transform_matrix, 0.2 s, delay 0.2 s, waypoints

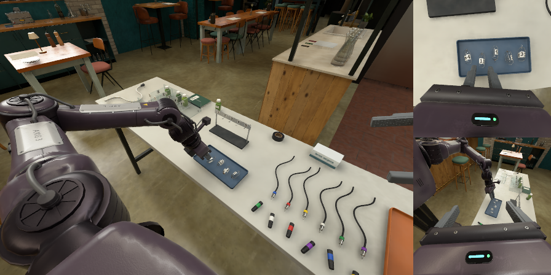R 476 -47 395, -28 88 -38, 92 36 16, 110. L 466 365 72, 45 -9 -89, -20 -98 0, 26. Camera 118 56 607, 55 48 -68, 66 -75 0
right matrix: -0.282 0.918 -0.279 0.476 0.307 0.363 0.880 -0.047 0.909 0.163 -0.385 0.395; gripper: 0.110
left matrix: 0.872 -0.201 0.447 0.466 -0.178 -0.980 -0.094 0.365 0.456 0.002 -0.890 0.072; gripper: 0.026

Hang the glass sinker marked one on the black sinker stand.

right matrix: -0.284 0.918 -0.279 0.475 0.307 0.362 0.880 -0.047 0.909 0.164 -0.384 0.396
left matrix: 0.872 -0.201 0.446 0.471 -0.177 -0.980 -0.094 0.365 0.456 0.003 -0.890 0.065
